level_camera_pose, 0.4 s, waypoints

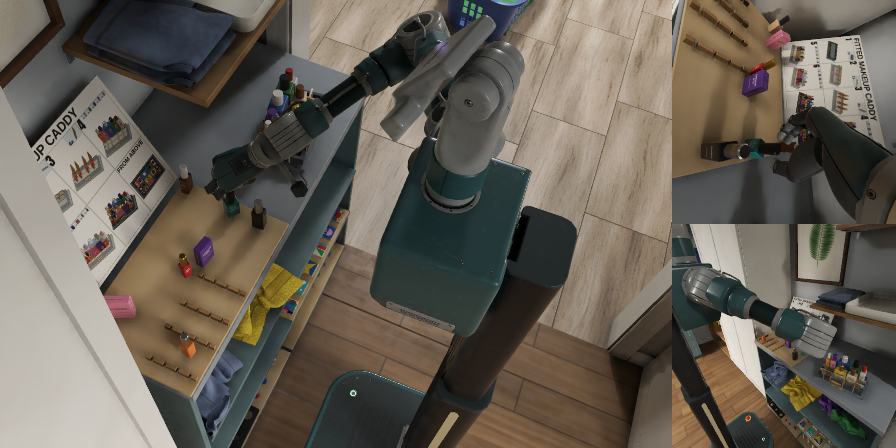R -149 1218 863, -20 91 35, -86 1 -50, 31, tips 15 24 124, 23 69 125, 6 70 126, -10 40 66, -22 39 60. Base. Camera 1321, 5 84 54, 100 -6 0
R463804466480591535414501450031t500500500i500500500m500500500r500500500l500500500 B500500500

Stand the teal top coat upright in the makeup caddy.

R463810466480591535414501450031m500499500
